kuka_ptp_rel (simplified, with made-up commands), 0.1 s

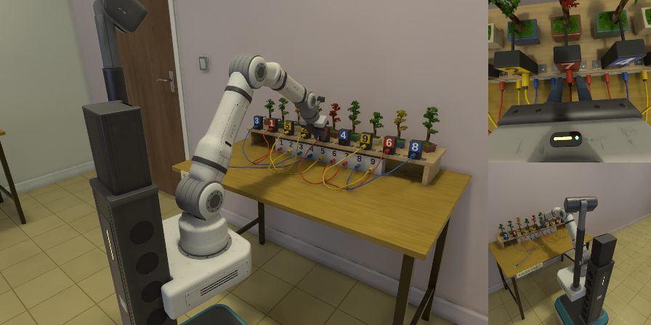R joints -11 31 88 -2 26 2, 757 134 133, 57 10 -81, 18 -98 1, 26. Torso joints 310. Base. Camera -370 -766 568, 57 74 -36, 78 -63 -4

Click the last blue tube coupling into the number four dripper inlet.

PTP_REL {A1 0.16, A2 -2.06, A3 2.20, A4 3.21, A5 -0.02, A6 -4.83}
